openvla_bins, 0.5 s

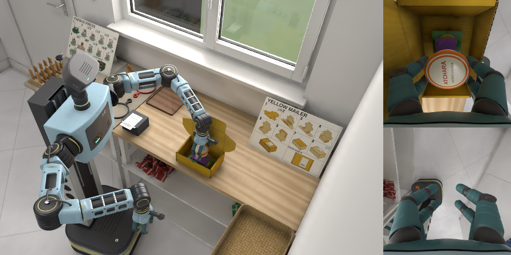R -193 398 1397, -3 69 73, -31 68 -66, 32, tips 19 -24 131, 19 24 131, -19 23 131, -19 -24 131. L 50 120 1813, -3 69 72, -54 60 -59, 62, tips 19 40 131, 19 -39 131, -19 -40 131, -19 40 131. Base. Camera 1492, 3 -69 -72

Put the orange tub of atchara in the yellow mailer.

128 128 128 128 128 128 72 128 128 128 128 128 128 128 128 128 128 128 128 127 148 149 128 128 128 108 128 128 128 128 128 128 128 128 128 128 128 128 128 128 128
